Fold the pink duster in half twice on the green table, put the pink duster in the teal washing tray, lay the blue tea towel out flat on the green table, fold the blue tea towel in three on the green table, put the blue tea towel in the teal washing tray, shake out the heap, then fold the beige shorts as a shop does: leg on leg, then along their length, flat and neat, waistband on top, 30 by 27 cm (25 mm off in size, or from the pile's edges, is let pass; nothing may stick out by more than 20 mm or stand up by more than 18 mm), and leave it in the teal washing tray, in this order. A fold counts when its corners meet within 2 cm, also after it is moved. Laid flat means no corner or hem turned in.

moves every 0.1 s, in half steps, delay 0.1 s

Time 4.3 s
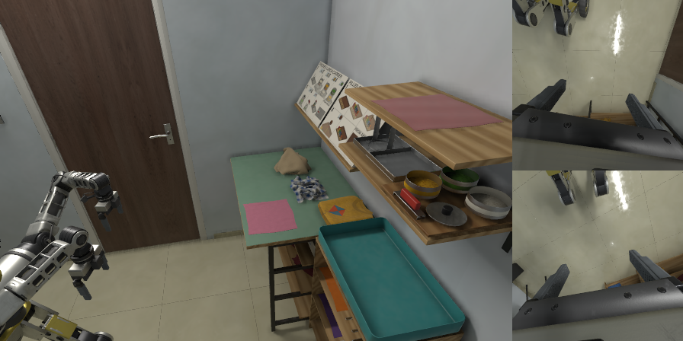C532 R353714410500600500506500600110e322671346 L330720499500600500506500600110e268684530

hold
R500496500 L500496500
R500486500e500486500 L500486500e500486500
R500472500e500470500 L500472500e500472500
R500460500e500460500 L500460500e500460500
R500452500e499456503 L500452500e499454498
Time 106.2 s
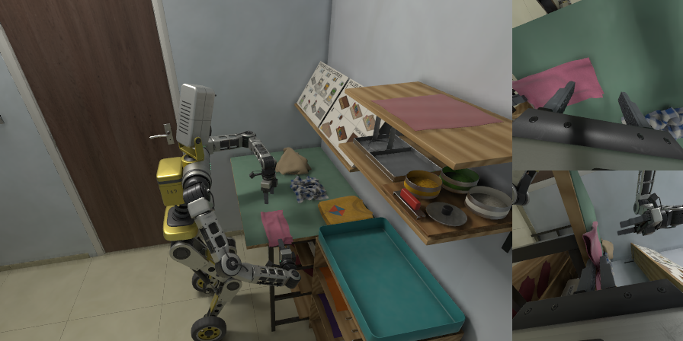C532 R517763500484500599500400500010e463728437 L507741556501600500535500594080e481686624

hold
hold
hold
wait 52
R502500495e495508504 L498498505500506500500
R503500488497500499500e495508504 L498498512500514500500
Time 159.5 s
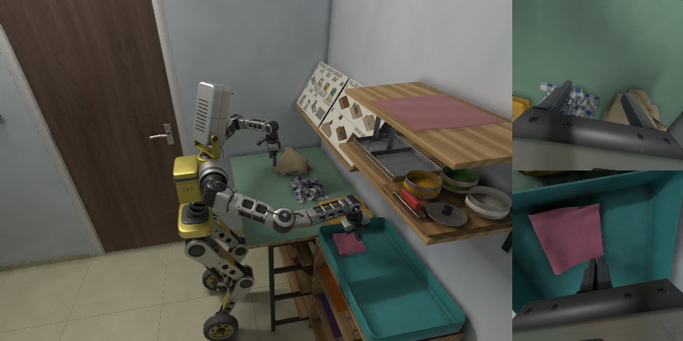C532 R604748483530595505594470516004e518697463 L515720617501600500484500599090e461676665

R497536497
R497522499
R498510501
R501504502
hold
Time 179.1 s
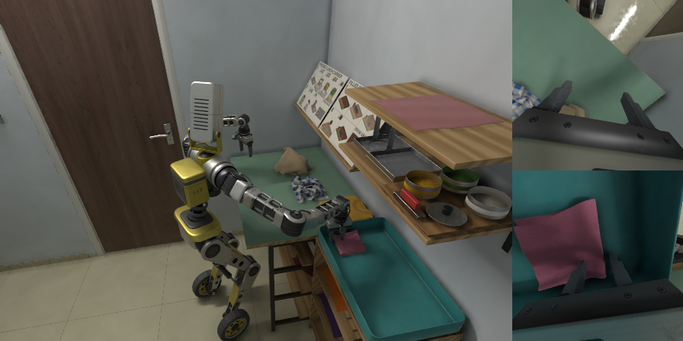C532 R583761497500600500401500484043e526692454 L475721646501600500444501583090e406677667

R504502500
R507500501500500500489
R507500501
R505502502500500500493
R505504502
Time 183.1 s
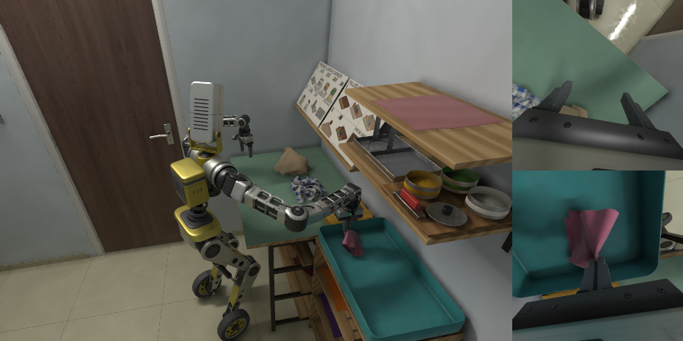C532 R593743494500600500401500484004e530690458 L476721644501600500448500586090e408677667

R512442488 L517502460500530500500
R511442491 L518504457501532502500
R509444492 L518504457501532502500
R506448493 L518504457500532500500
R502452495 L518504457500532500500
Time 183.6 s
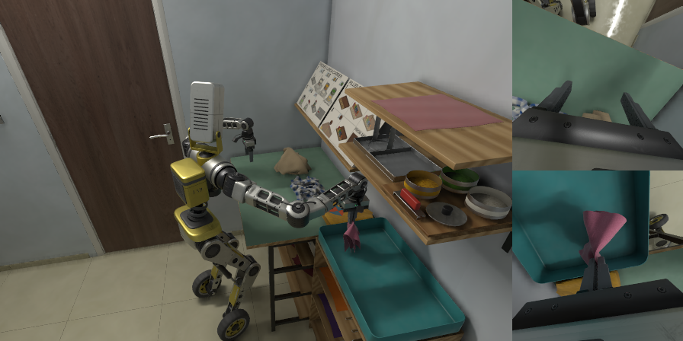C532 R596728491500600500401500484004e532687461 L481722633500600500474500597090e418677667

R500456496 L519504459500532500500
R498458494 L518506462498532501500
R494456496 L518506462498532501500e534498492
R490456498e500488500 L518506462500532500500e536496489
R489460496e499486498 L518506462499532498500e534498488
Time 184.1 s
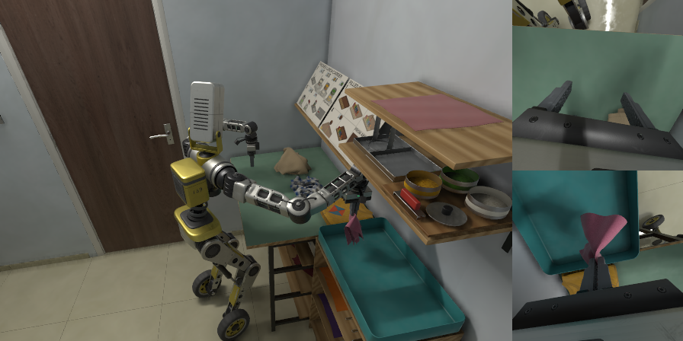C532 R595715490500600500401500484004e533683462 L486723622499600500505500600090e428677664

R489464494 L518506462500532500500
R487466495 L519506463500532500500
R483474496 L519508463500532500500
R481478497e492486486 L519506463500532500500e520502491
R481480497e488484483 L517506464499532498500e533504481
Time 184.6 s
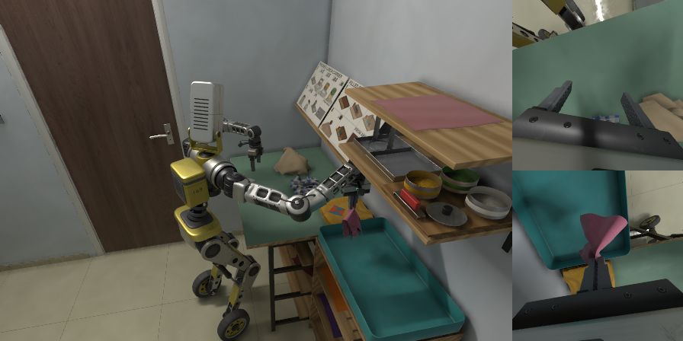C532 R592706489500600499401499484004e532680461 L491725611500600500535500594090e438677660

R476478500e487490480 L515504463497532497500e530506483
R462478499 L512504462494532496500
R451478497 L511504460493532494500
R438478498 L511506460493532494500
R429478498 L514506461491530495500
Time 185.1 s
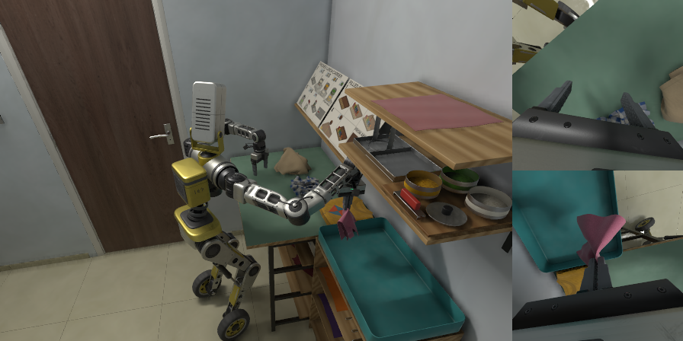C532 R585706487498600498401498484004e528679454 L497727601501600497562502578090e447679656

R424478496 L512506462491528493500
R422478497 L508506464491528493500
R423494494 L512506467493528494500
R434508494 L522512466494530496500
R434504494 L521512467492530497500
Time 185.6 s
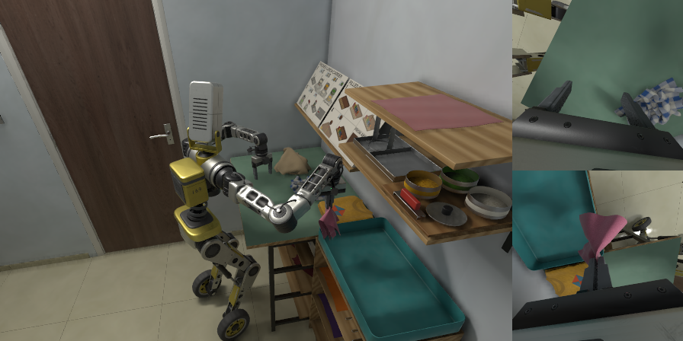C532 R566703486501600500401501484004e516677442 L501729590503599488582504558090e453682651

R433502496501500502500 L516510471491530495500
R440514498 L517512473488528492500
R445530498 L519514472485526491500
R452542499e456496478 L516512478485522491500
R458550499e460498483 L514512481488520492500
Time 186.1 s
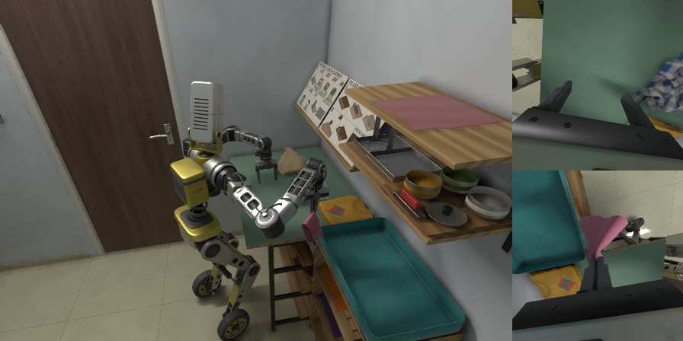C532 R549706485500600500401500484004e503674434 L506732582504597478594504533090e456687648

R465550500 L511512484489516494500
R472546501 L508512488491514493500
R481536502 L508508492493510494500
R487526501 L505506496495508498500
R493514499
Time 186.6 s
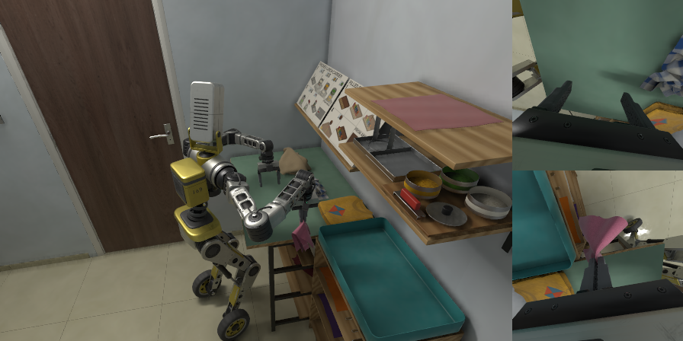C532 R540719485500600500401500484004e494673431 L509735578506594468598500518090e456692647

hold
L500500500
R500498500
hold
hold
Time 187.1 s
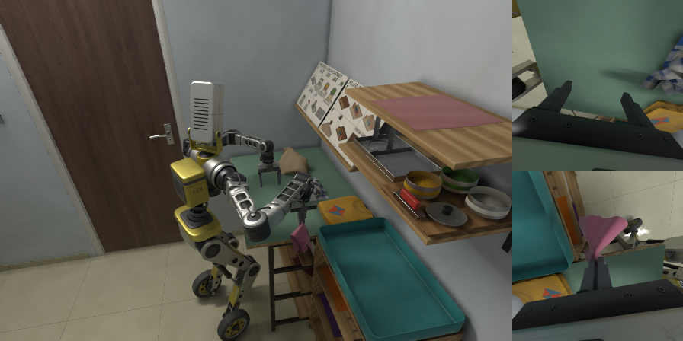C532 R539721485500600500401500484004e493673430 L510736578505594466599500516090e456693647

hold
hold
hold
hold
hold
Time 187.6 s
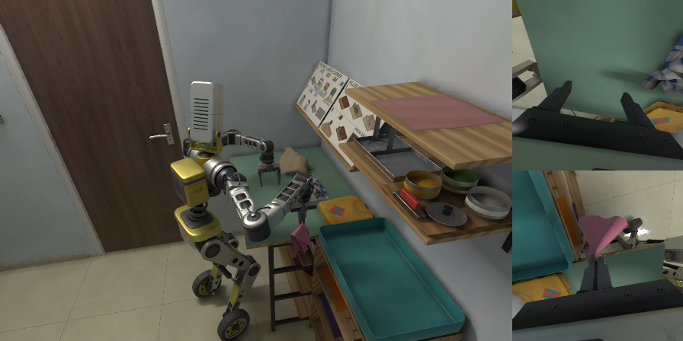C532 R539721485500600500401500484004e493673430 L510736578505594466599500516090e456693647

hold
hold
hold
hold
R501500502
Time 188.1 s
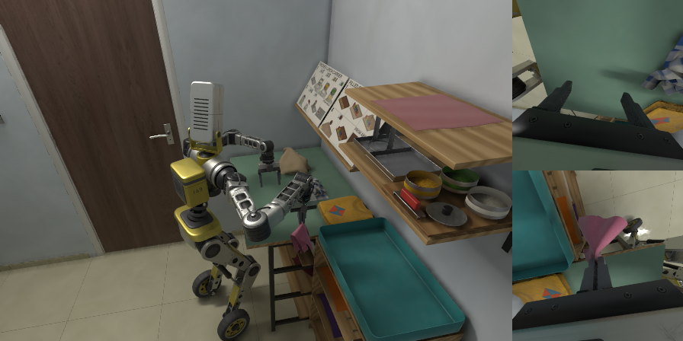C532 R539721485500600500401500484004e493673430 L510736578505594466599500516090e456693647

R502500504 L499500503 B500500499
R502500504500498500500 B500500497
R502500504 L499500503 B500500494
R503500503 L499500503500498500500 B500500492
R505500507500498500500 L498500505 B500500491
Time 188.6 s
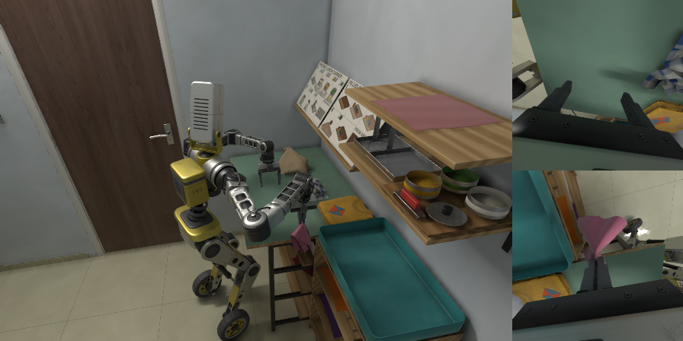C532 R539721485500600500401500484004e493673430 L510736578505594466599500515090e457693647

R505500511 L497500508500498500500 B500500490
R506500515500496500500 L494500511500496500500 B500500488
R507500517500494500500 L494500511500496500500 B500500485
R508500518 L495500513500496500500 B500500484
R511500521500496500500 L493500514500494500500 B500500483
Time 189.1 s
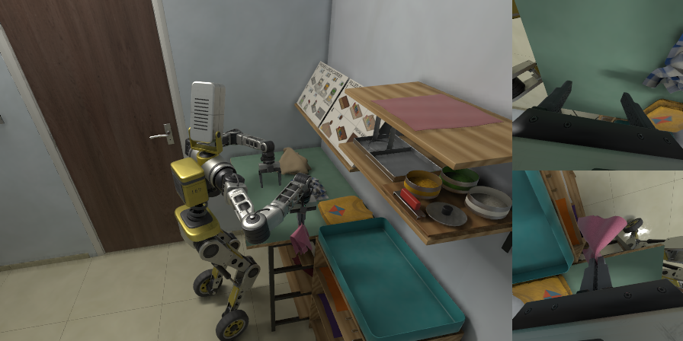C532 R538721483500600500401500485004e492673428 L510736577505594466599500514090e459693648

R513500525500494500500 L490500517500492500500 B500500481
R514500527500492500500 L491500519500494500500 B500500480
R514500527500492500500 L492500521500494500500e480492520 B500500479
R515500530500492500500 L491500524500492500500 B500500478
R516500532500492500500 L489500524500492500500 B500500477
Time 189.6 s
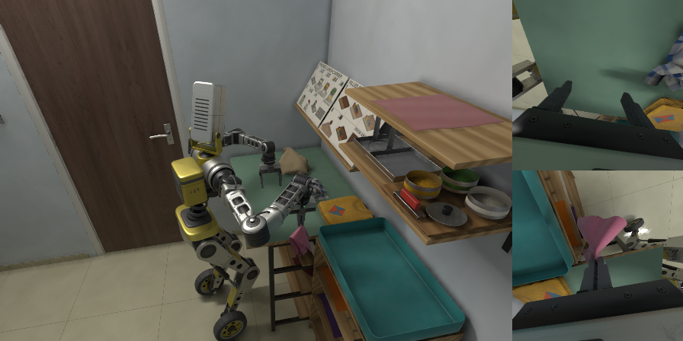C532 R538721482500600500401500486004e492675427 L511736575504594466599500513090e463692650

R516500532500492500500 L489500524500492500500 B500500477
R517500534500492500500 L489500524500490500500 B500500477
R518498536500490500500 L487500525500490500500 B500500477
R520498535500490500500 L488500527500490500500 B500500476
R520500535500490500500 L488500527500492500500 B500500476
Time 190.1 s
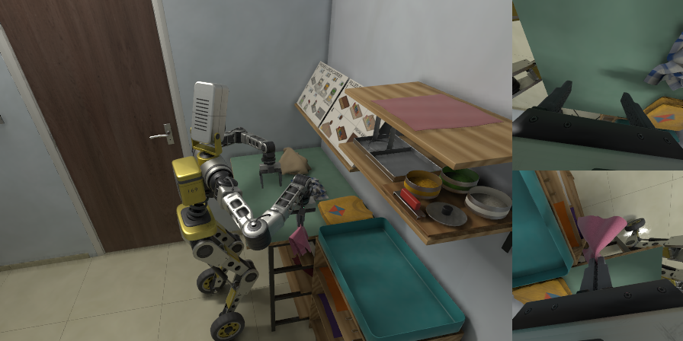C532 R537721481499600500401499487004e493678426 L511736575505594466599500513090e466692652

R518500536500492500500 L488500527500492500500 B500500476
R518500536500492500500 L488500527500490500500 B500500477
R518500536501490497500 L490500526500490500500 B500500478
R518500536501490497500 L490500526500492500500 B500500479
R518500536500492500500 L487500525501492502500 B500500479
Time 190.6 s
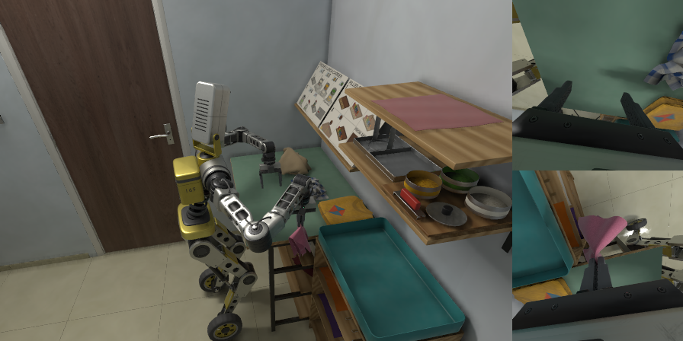C532 R537721481500600500401500487004e494681426 L511736575505594466599500513090e470692654

R517500534500492500500 L489500524501490502500 B500500480
R515500530500492500500 L491500524500492500500 B500500481
R515500529500492500500 L490500522500492500500 B500500483
R515500529500492500500 L490500522500492500500 B500500485
R514500527500492500500e525496517 L491500519500494500500 B500500486
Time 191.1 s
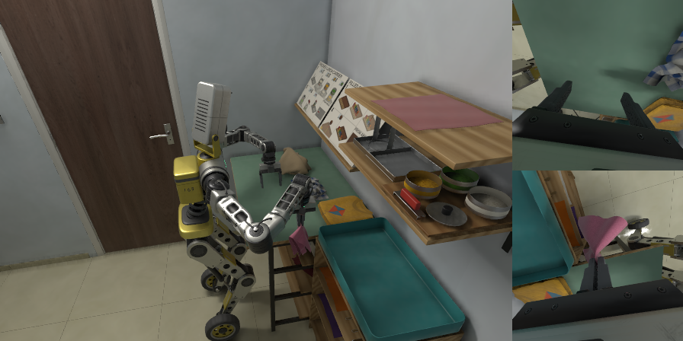C532 R538721482500600500401500487004e494683427 L511736576505594466599500513090e472691656

R511500526500494500500 L492500517500494500500 B500500487
R511500521500494500500 L492500517500494500500 B500500489
R511500519 L493500514500496500500 B500500491
R507500517500496500500 L495500513500496500500 B500500493
R506500515500496500500 L496500511500496500500 B500500495
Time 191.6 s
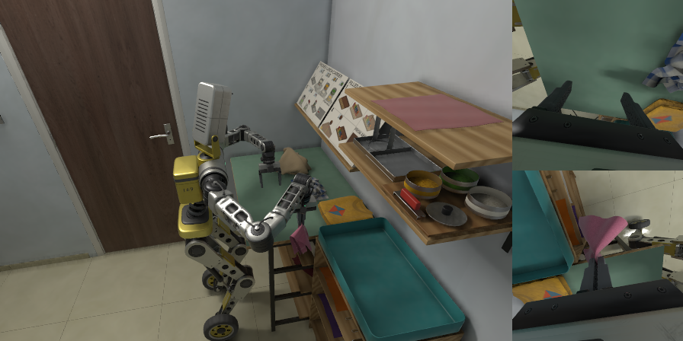C532 R538721483500600500401500485004e495683428 L510736577505594466599500514090e472691658

R505500511 L495500509
R504500509500498500500 L496500506500498500500
R503500507500498500500 L498500505
hold
hold
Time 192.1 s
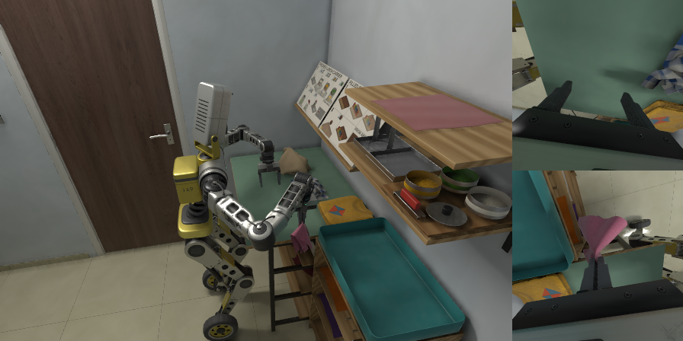C532 R539721486500600500401500484004e497683430 L510736578506594466599500516090e471691659

hold
hold
hold
hold
hold
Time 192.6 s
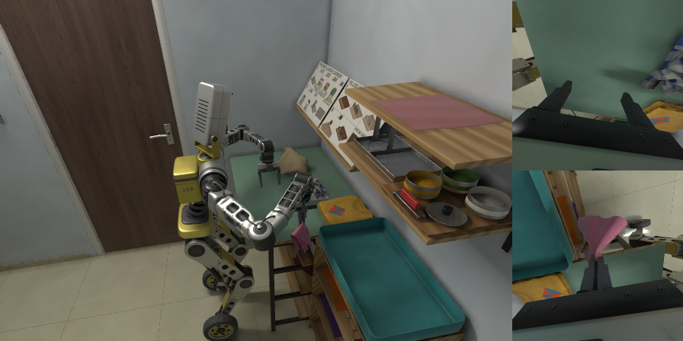C532 R539721486500600500401500484004e497683430 L510736578506594466599500516090e470691659

hold
hold
hold
hold
hold
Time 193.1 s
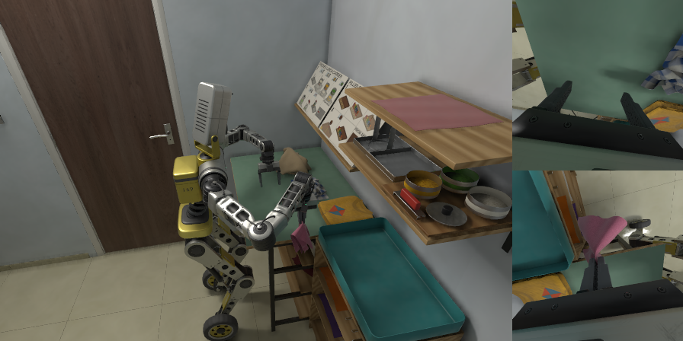C532 R539721486500600500401500484004e497683430 L510736578506594466599500516090e470691659

R500508500
R500516500
R500522500
R500526500
R499532498
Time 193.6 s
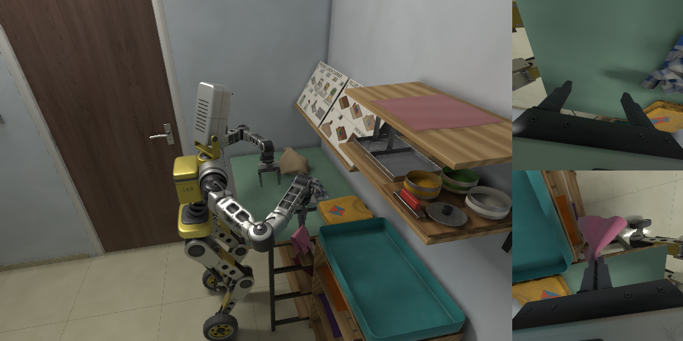C532 R539724486500600500401500484004e497684429 L510736578506594466599500516090e470691659

R501534497
R500534500
R500536500
R498532505501500497500
R497528512500500496500
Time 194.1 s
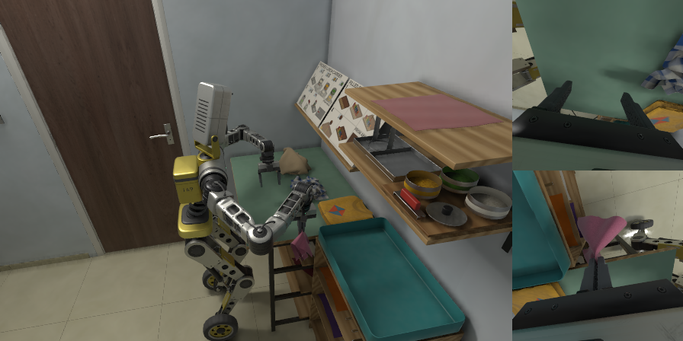C532 R539734486500600500401500484004e495687429 L510736578506594466599500516090e470691659

R494520522500500496500
R493514529501500497500
R492510532501500497500
R490508533501500497500
R488508533501500497500
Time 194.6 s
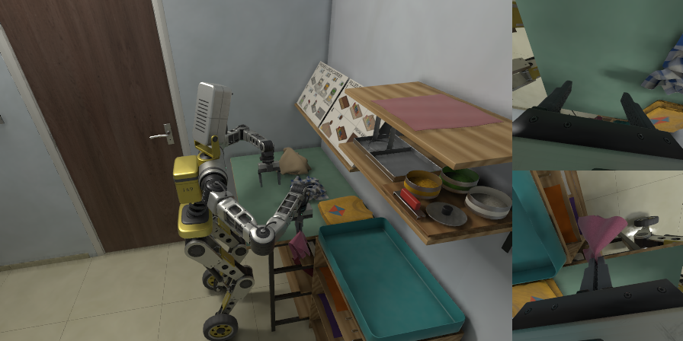C532 R537739492503600501401504484004e497689431 L510736578506594466599500516090e470691659

R488510532500500496500
R489514529500500496500
R486514528501500493500
R483514527501500493500
R482514523501500493500
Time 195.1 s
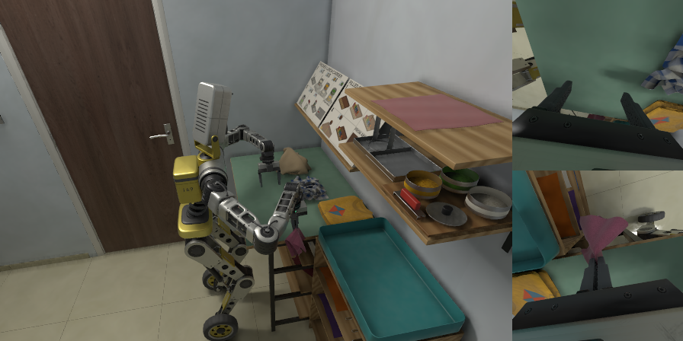C532 R534742501509600501402509484004e500692434 L510736578506594466599500516090e470691659

R482516523501500493500
R479516522501500493500
R478516520501500493500
R477516518501500493500
R478516520501500493500e505506507
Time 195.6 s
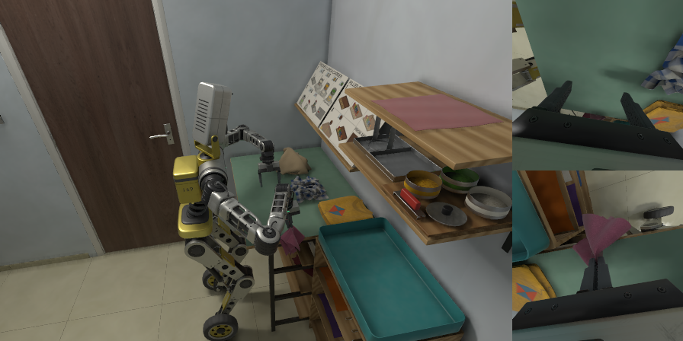C532 R528746507515599502402515484004e501695436 L510736578506594466599500516090e470691659

R476516521501500493500
R477516518503500492500
R476516515503500492500
R474516516501500493500
R476516515501500493500
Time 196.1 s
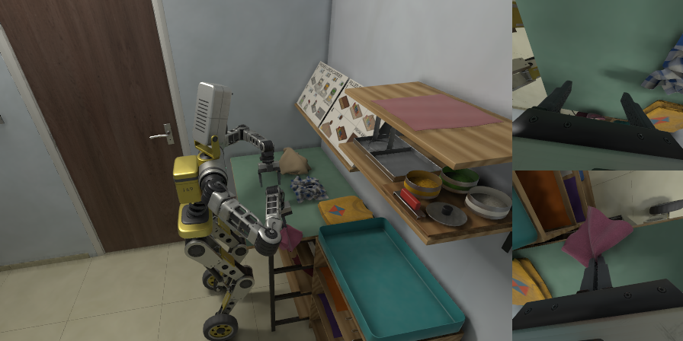C532 R522751512522597504404523485004e502698437 L510736578506594466599500516090e470691659

R476516515501500493500
R475516513501500493500
R473518514501500493500
R475518513500500491500
R479516511500500491500
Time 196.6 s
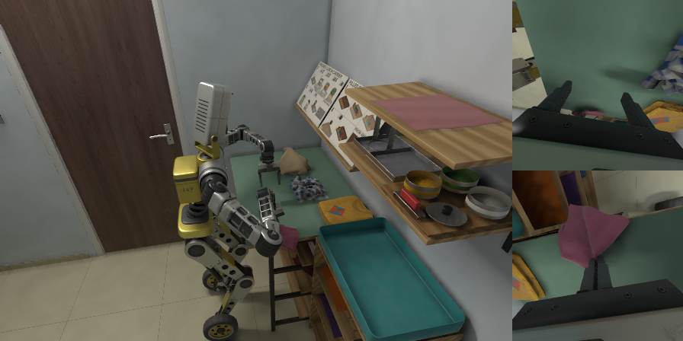C532 R515755516529596505406530485004e503703440 L510736578506594466599500516090e470691659

R481512511
R483510507500500496500
R487506506
R494504502501500497500
R498502501
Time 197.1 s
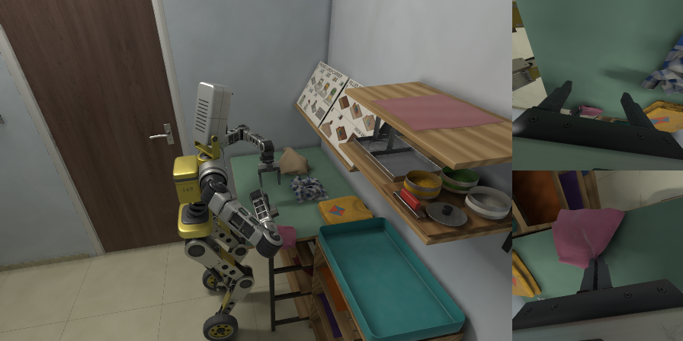C532 R511758518534594505407534485004e503707444 L510736578506594466599500516090e470691659

hold
hold
R501500506
R498500512
R498500516
R496500521
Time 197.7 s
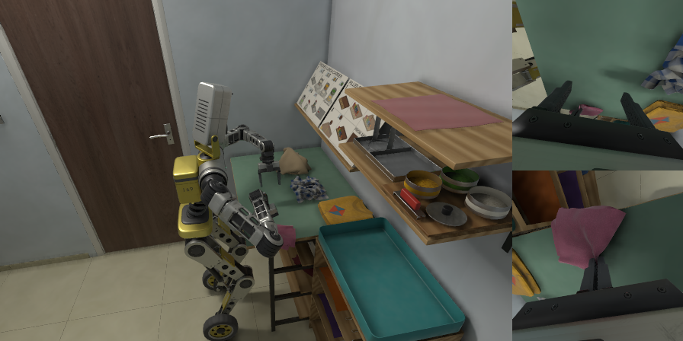C532 R510758519534594506407534485004e504708445 L510736578506594466599500516090e470691659

R495502524
R496502526
R496500526
R496500526
R496500526
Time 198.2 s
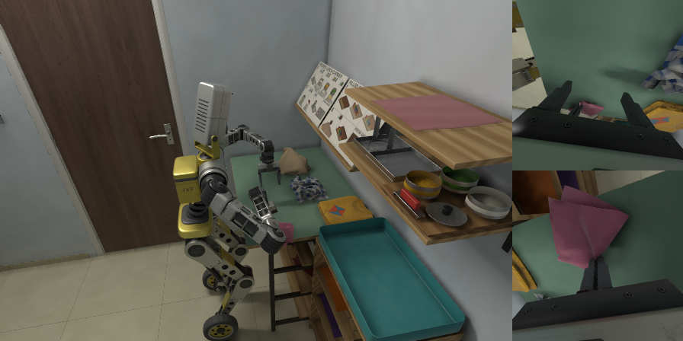C532 R509759525534594505407534485004e507711452 L510736578506594466599500516090e470691659

R496500526
R495500524
R496502521
R498502516
R498500512
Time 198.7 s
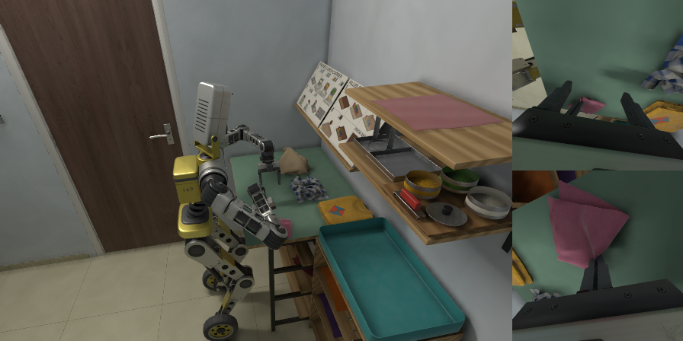C532 R508759532534594505407534485004e509714460 L510736578506594466599500516090e470691659

hold
hold
hold
R500500500500500500510
R500498500499500503516
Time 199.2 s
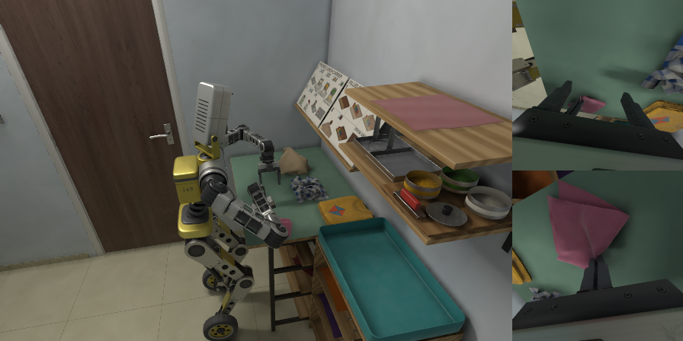C532 R508759534534594505407534485004e510715462 L510736578506594466599500516090e470691659

R500498500500500504500e506490499
R502496499500500504505e506490498
hold
R500498500499500503500
hold
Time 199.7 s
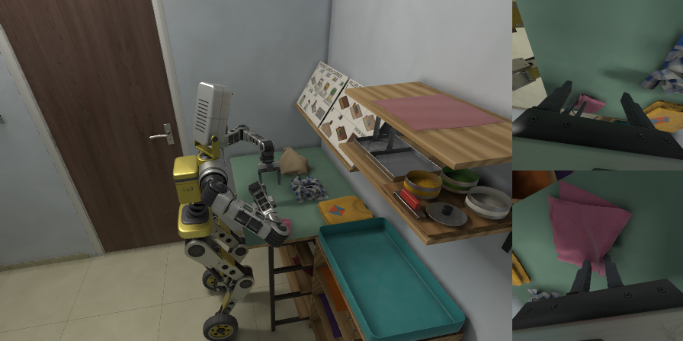C532 R508758534531595505406532485025e511713462 L510736578506594466599500516090e470691659

hold
hold
R497492499500500504500
R493482499499498507504
R493472499498500512500
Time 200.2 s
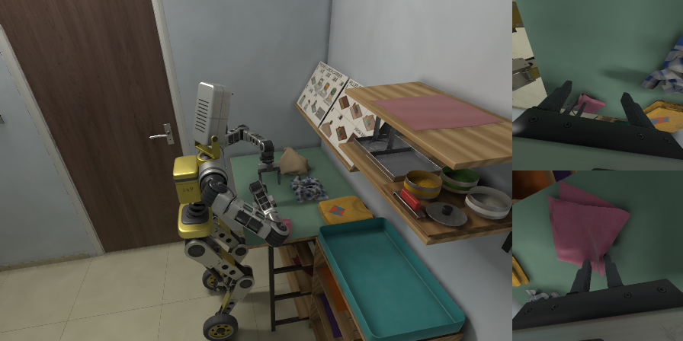C532 R508757533529596505405529485025e511713462 L510736578506594466599500516090e470691659

R493468499498500516520e514474503
R498466494498500520500e513468494
R504466489501500522517
R512472482503500518500
R519480474504500514513
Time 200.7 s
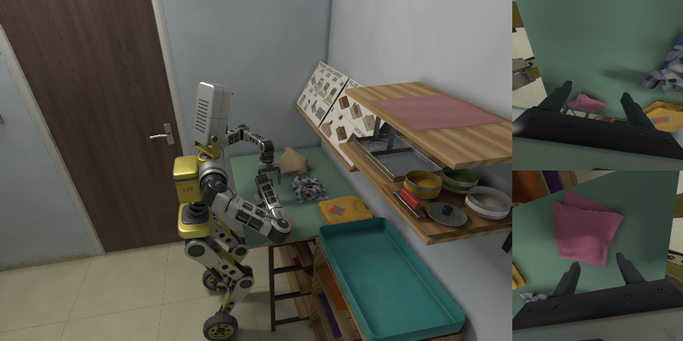C532 R507748532512599505402513484066e513707460 L510736578506594466599500516090e470691659

R525486472503500512500
R527490471504498509511
R528492470503498507500
R528496470501500506507
R526498474501500506500
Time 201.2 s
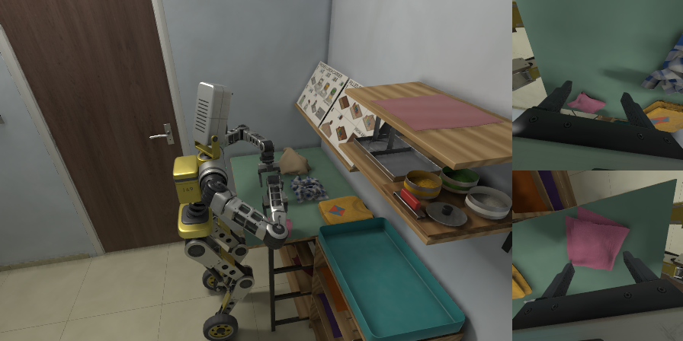C532 R514745524503600508401504484097e509703449 L510736578506594466599500516090e470691659

R523498477502500506503
R519498483502500504500
R514500487
hold
R501500497
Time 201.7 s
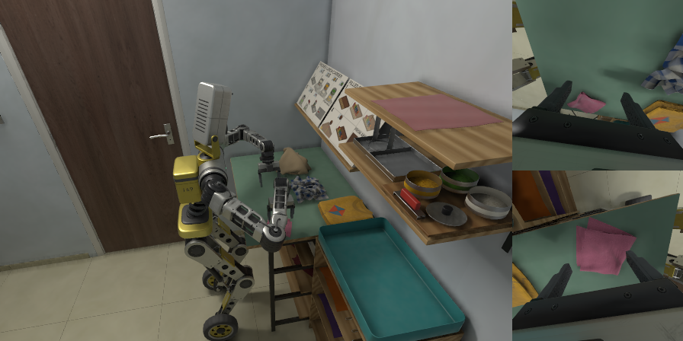C532 R519744519499600509401500484100e507701444 L510736578506594466599500516090e470691659

hold
hold
R508506494498506501486
R516514487498512501460
R524524479496518500472
R531530476494522501468
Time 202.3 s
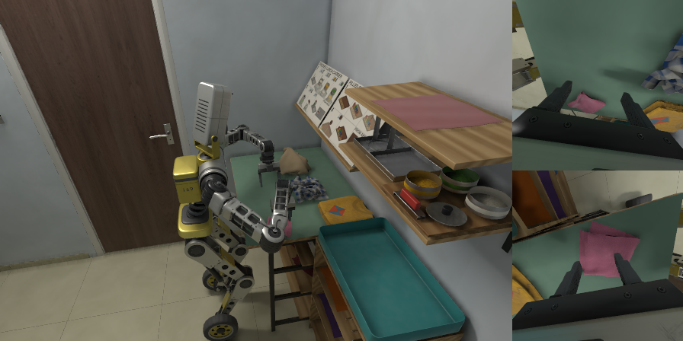C532 R522746517499600507401500490058e506701443 L510736578506594466599500516090e470691659

R531536476492524501500
R529540476493524499481
R524542481495522498500
R521544484496518500500
R516536491497514499500
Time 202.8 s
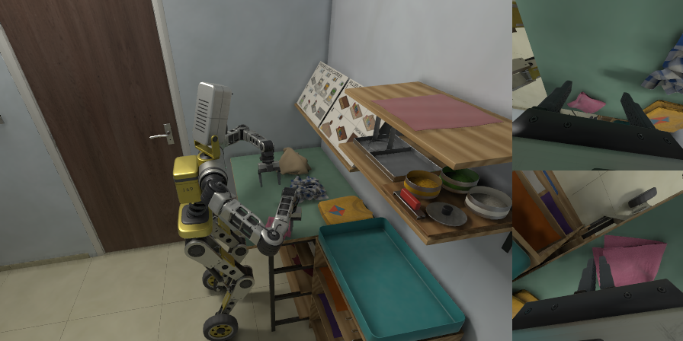C532 R529757510500600501401500511009e504704442 L510736578506594466599500516090e470691659

R508522494497508499500
R503510497500504500500
R500504500500502500503
R500500500500500500503
R500498500500500500495
